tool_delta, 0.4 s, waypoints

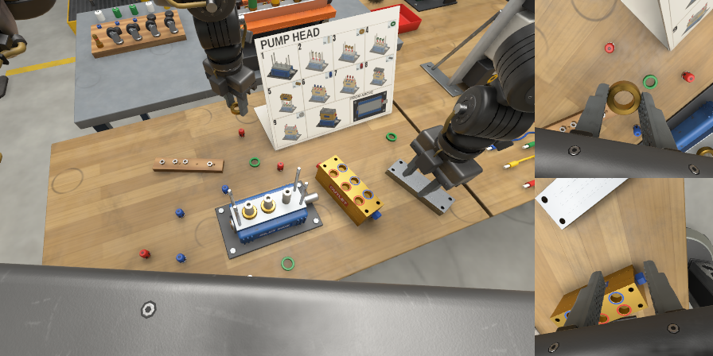R 327 480 265, 0 100 0, 34 0 -94, 44. L -75 451 464, 5 100 7, 77 0 -64, 34. Base. Head 3 60. Camera 621, 0 87 50, 100 0 0

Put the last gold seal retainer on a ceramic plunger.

L447652450496499540467 B500500500
